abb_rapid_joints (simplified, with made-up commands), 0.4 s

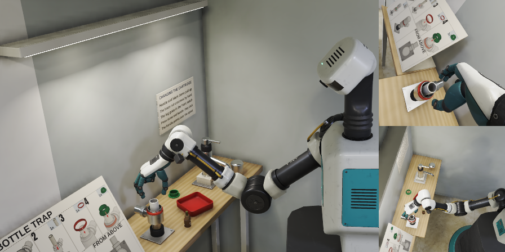R joints 44 5 89 17 -93 -18, 624 -230 966, 5 -2 -100, 93 37 4, 57, tips 15 11 124, 24 83 126, 6 83 125, -10 40 66, -21 39 59. Torso joints 333. Base. Camera 154 1021 1743, 23 -90 -38, -97 -22 -7
MoveAbsJ [44.0,5.5,89.0,17.1,-92.7,-17.8], v10, fine, tool0;
g_MoveTo 56.6;
Set_thumb [15.2,11.2,124.2];
Set_index [23.9,82.6,125.5];
Set_middle [6.4,83.0,125.4];
Set_ring [-9.7,40.5,65.6];
Set_little [-21.1,39.2,59.3];
Set_torso [332.6];
Set_base [0.0,0.0,0.0];

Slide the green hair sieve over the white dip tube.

MoveAbsJ [35.3,20.4,89.8,33.7,-75.0,-30.0], v300, fine, tool0;
g_MoveTo 49.5;
Set_thumb [14.9,14.4,124.2];
Set_index [23.9,78.5,125.5];
Set_middle [6.4,79.9,125.4];
Set_ring [-9.7,40.4,65.1];
Set_little [-20.9,39.2,58.9];
Set_base [-0.1,-0.1,0.0];
